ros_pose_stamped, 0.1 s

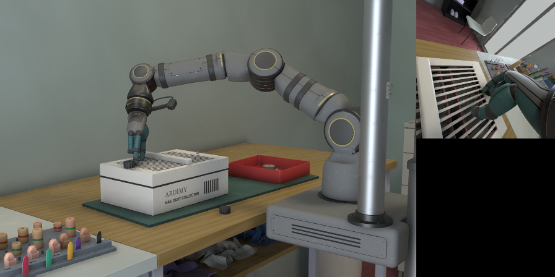R 482 277 123, -1 0 -100, -49 87 0, 26, tips 12 12 104, 15 63 105, 5 36 62. Base. Camera -517 1225 385, 63 -76 -15, -77 -63 -1
pose: {position: {x: 0.4821, y: 0.2773, z: 0.1232}, orientation: {x: 0.253, y: -0.967, z: -0.001, w: 0.003}}
gripper: {position: 0.0255}
thumb: {thumb_x: 0.0125, thumb_y: 0.0118, thumb_z: 0.1043}
index: {index_x: 0.0147, index_y: 0.0633, index_z: 0.1053}
middle: {middle_x: 0.0054, middle_y: 0.0365, middle_z: 0.0625}
base: {forward: 0.0000, left: 0.0000, turn_left: 0.000}

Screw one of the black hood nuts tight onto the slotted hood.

pose: {position: {x: 0.4785, y: 0.2865, z: 0.1229}, orientation: {x: 0.252, y: -0.968, z: -0.001, w: 0.002}}
gripper: {position: 0.0326}
thumb: {thumb_x: 0.0125, thumb_y: 0.0116, thumb_z: 0.1043}
index: {index_x: 0.0123, index_y: 0.0768, index_z: 0.1041}
middle: {middle_x: 0.0054, middle_y: 0.0363, middle_z: 0.0617}
base: {forward: 0.0000, left: 0.0001, turn_left: 0.000}
